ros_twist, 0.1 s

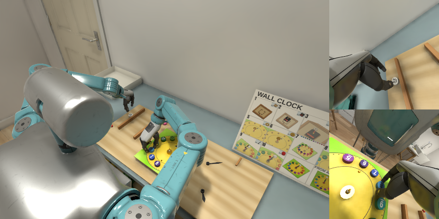R 431 67 55, 0 0 -100, -97 26 0, 12, tips 15 27 124, 16 63 125, 6 45 63. L 567 347 79, 0 -1 -100, -94 -34 0, 21, tips 15 -21 125, 15 -72 125, 6 -43 74. Base. Camera -8 -421 801, 58 52 -62, 64 -77 -4

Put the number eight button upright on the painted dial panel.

right_twist: {linear: {x: 0.000, y: 0.000, z: 0.000}, angular: {x: 0.00, y: 0.00, z: 0.00}}
right_gripper: {position: 0.000}
right_thumb: {thumb_x: 0.000, thumb_y: 0.000, thumb_z: 0.000}
right_index: {index_x: 0.000, index_y: 0.000, index_z: 0.000}
right_middle: {middle_x: 0.000, middle_y: 0.000, middle_z: 0.000}
left_twist: {linear: {x: -0.011, y: 0.009, z: -0.070}, angular: {x: 0.00, y: 0.00, z: 0.00}}
left_gripper: {position: 0.021}
left_thumb: {thumb_x: 0.000, thumb_y: 0.000, thumb_z: 0.000}
left_index: {index_x: 0.000, index_y: 0.000, index_z: 0.000}
left_middle: {middle_x: 0.000, middle_y: 0.000, middle_z: 0.000}
cmd_vel: {linear: {x: 0.000, y: 0.000}, angular: {z: 0.00}}
